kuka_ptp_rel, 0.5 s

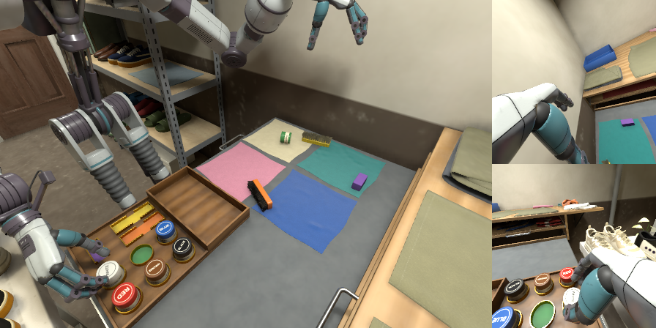R joints -31 26 13 132 12 -39 69, 365 -352 75, 38 43 -82, 75 -66 0, 54, tips 21 21 153, 30 95 155, 6 95 155. L joints 35 44 5 125 32 -96 29, 634 427 420, 17 4 -98, -96 -22 -18, 119, tips 21 14 152, 30 -130 154, 6 -130 154. Torso joints 528. Base. Camera 804 -412 606, -39 66 -64, 87 50 -2

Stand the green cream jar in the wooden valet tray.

R: PTP_REL {A1 6.27, A2 8.27, A3 -8.61, A4 6.62, A5 -0.96, A6 -13.59, A7 -4.05}
R: GRIP(53.6)
L: PTP_REL {A1 -0.16, A2 -0.02, A3 0.00, A4 -0.04, A5 -0.04, A6 0.09, A7 -0.02}
